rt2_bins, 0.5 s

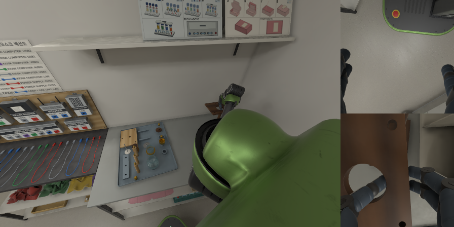R 255 -831 1056, -9 -13 -99, -84 55 0, 25, tips 0 -21 144, 12 21 146, -12 21 146. L 74 219 742, 13 0 -99, -99 0 -13, 126, tips 0 75 145, 12 -74 147, -12 -74 147. Base. Head -47 41. Camera 88 -65 1616, 52 -55 -65, -73 -68 0

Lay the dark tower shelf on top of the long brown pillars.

0 103 106 90 128 129 104 234 128 128 128 128 128 128 128 128 128 128 128 128 128 128 128 0 128 128 128 128 128 128 128 128 128 128 128 128 128 128
